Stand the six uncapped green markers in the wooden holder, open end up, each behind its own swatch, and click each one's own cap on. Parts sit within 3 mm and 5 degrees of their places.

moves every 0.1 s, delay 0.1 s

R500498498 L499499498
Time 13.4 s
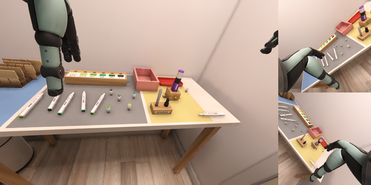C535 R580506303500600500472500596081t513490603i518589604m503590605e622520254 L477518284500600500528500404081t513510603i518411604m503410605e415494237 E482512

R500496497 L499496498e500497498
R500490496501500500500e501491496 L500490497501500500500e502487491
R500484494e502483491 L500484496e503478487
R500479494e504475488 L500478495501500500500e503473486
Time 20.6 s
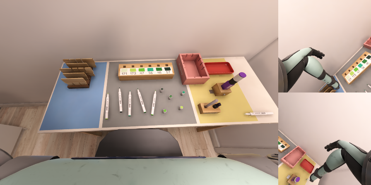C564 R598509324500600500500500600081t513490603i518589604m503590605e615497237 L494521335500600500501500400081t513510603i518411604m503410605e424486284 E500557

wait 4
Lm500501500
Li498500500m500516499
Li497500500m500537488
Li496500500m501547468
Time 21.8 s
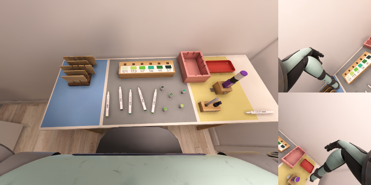C564 R599508324500600500500500600081t513490603i518589604m503590605e615497237 L494520335500600500500500400061t513510603i513411604m505463567e424486284 E500557

Li500501500m500500496
L501505501498504499500t500494501i500506501
L505514504494510499500t500489501i500511501
L508525506492514498500t500488501i500514501
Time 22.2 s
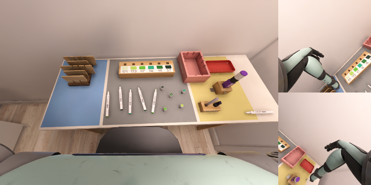C564 R599508324500600500500500600081t513490603i518589604m503590605e615497237 L495523336500600497496497400055t513507604i513415605m505464563e424489287 E500557

L509536506491515497500t500487500i500514500
L509543504492515496500t500488500i500513500
L508546500492516495500t500488500i500512500
L506548497493516494500t500488500i500511500
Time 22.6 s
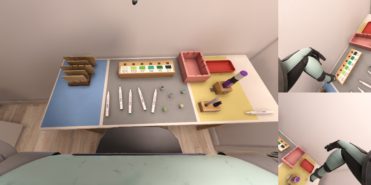C564 R599509324500600500500500600081t513490603i518589604m503590605e615497237 L499539338502599484473485405031t513492605i513432605m505463562e421502296 E500557

L505549495494515494500t500490500i500505500
L505549493494514493500t500499500i499500500
L504550492494514493500t501489498i501514497m500500499
L502549490495514493500t500499500i500502500m501500500
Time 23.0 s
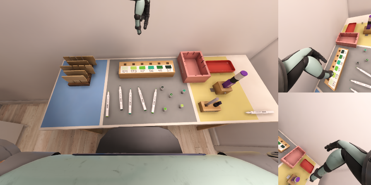C564 R599508324500600500500500600081t513490603i518589604m503590605e615497237 L503562336507596473450480416019t513483605i513439605m505464562e417519303 E500557

L501549488495514493500t500490498i501509498
L500549486495515492500t499502501i499495501m500500501
L499549485496515492500
L498548483496515492500
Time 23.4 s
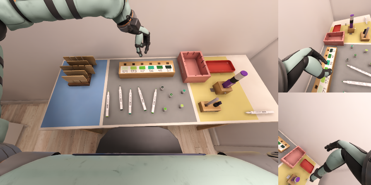C564 R599508324500600500500500600081t513490603i518589604m503590605e615497237 L504584330510593464431481431011t513477604i513445605m505464562e412539305 E500557

L497547482496515492500
L496546482497515491500
L496545481497515491500
L496543480497515491500
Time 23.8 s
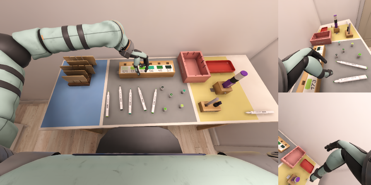C564 R599508324500600500500500600081t513490603i518589604m503590605e615497237 L503605322513589457415488449015t512480605i513442605m505464563e409560302 E500557

L495540481497515491500
L495536484498514492500
L496531487499511493500
L497521492500507496500
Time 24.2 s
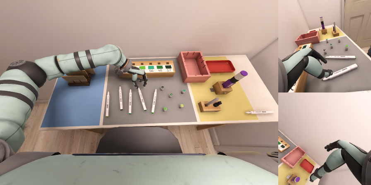C564 R599508324500600500500500600081t513490603i518589604m503590605e615497237 L501623315514586450405498469015t512480605i513442605m505464563e409576296 E500557

L498508496500503498500
hold
hold
hold
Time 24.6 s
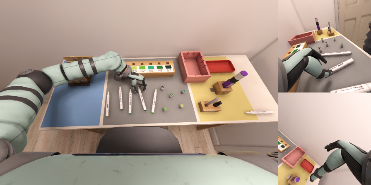C564 R599508324500600500500500600081t513490603i518589604m503590605e615497237 L501627314514585449404500473015t512480605i513442605m505464563e409578295 E500557

hold
L498498499
L498497499
hold
hold
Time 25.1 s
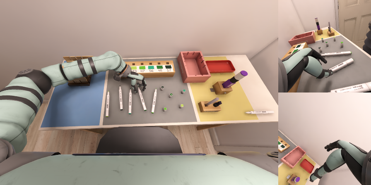C564 R599508324500600500500500600081t513490603i518589604m503590605e615497237 L501626314514585449404500473015t512480605i513442605m505464563e409578295 E500557

L500500499
L500507500500501501500
L500515502
L500517501
